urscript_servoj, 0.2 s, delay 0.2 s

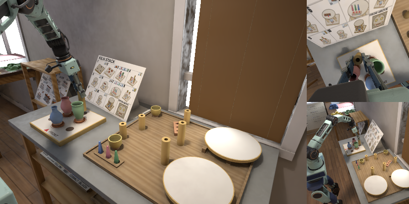R joints -37 61 11 61 -27 52 67, 576 425 147, 26 -4 -97, -16 -99 0, 29. Torso joints 427. Base. Camera 55 -403 539, 73 52 -44, 59 -81 2
servoj([-0.6516, 1.0569, 0.1863, 1.0725, -0.4731, 0.9071, 1.1658])
rq_move(201)
set_torso([0.427])
set_base([0.000, 0.000, 0.0000])

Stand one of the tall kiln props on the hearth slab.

servoj([-0.6490, 1.0989, 0.2079, 1.0574, -0.5158, 0.9025, 1.1954])
rq_move(218)
set_base([0.000, 0.000, -0.0001])
